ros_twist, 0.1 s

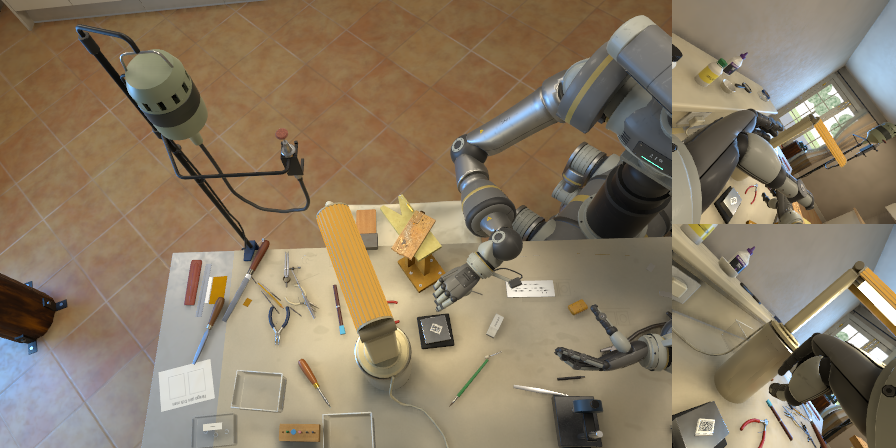R 671 -135 182, 52 -15 -84, 84 -5 54, 6, tips 13 26 104, 13 53 105, 6 37 62, -8 34 56, -18 33 50. L 588 103 396, 7 -99 12, -99 -6 9, 81, tips 13 10 103, 18 -89 104, 3 -89 105, -11 -90 102, -24 -88 86. Camera 960 48 1387, -20 -39 -90, -72 68 -14

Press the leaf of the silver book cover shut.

right_twist: {linear: {x: -0.030, y: -0.002, z: 0.095}, angular: {x: 0.38, y: -0.48, z: 0.33}}
right_gripper: {position: 0.006}
right_thumb: {thumb_x: 0.000, thumb_y: 0.000, thumb_z: 0.000}
right_index: {index_x: 0.000, index_y: 0.000, index_z: 0.000}
right_middle: {middle_x: 0.000, middle_y: 0.000, middle_z: 0.000}
right_ring: {ring_x: 0.000, ring_y: 0.000, ring_z: 0.000}
right_little: {little_x: 0.000, little_y: 0.000, little_z: 0.000}
left_twist: {linear: {x: 0.000, y: 0.000, z: 0.000}, angular: {x: 0.00, y: 0.00, z: 0.00}}
left_gripper: {position: 0.081}
left_thumb: {thumb_x: 0.000, thumb_y: 0.000, thumb_z: 0.000}
left_index: {index_x: 0.000, index_y: 0.000, index_z: 0.000}
left_middle: {middle_x: 0.000, middle_y: 0.000, middle_z: 0.000}
left_ring: {ring_x: 0.000, ring_y: 0.000, ring_z: 0.000}
left_little: {little_x: 0.000, little_y: 0.000, little_z: 0.000}
